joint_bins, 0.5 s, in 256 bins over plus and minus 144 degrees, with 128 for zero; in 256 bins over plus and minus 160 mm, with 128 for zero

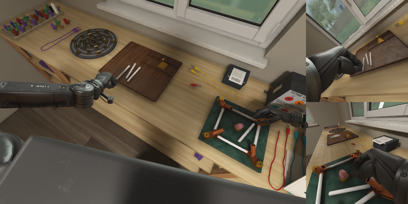R joints 43 54 -66 33 148 -79 -58, 459 -418 106, -31 66 -68, 90 43 0, 13, tips 13 26 105, 20 51 106, 5 52 105, -8 35 49, -18 35 44. L joints 73 78 -112 131 -7 -54 99, 453 277 193, 34 0 -94, -94 0 -34, 0, tips 13 -35 105, 20 -42 105, 6 -42 105, -8 -35 51, -18 -34 47. Torso joints 822. Base. Head 12 60. Camera 118 13 695, 49 11 -87, 21 -98 0

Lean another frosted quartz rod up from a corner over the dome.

128 128 128 128 128 128 128 63 128 128 128 128 128 128 128 128 128 128 127 131 129 126 131 128 128 128 128 128 128 128 0 128 128 128 128 128 128 128 128 128 128 128 128 128 128 128 128 128 128 128 128 128
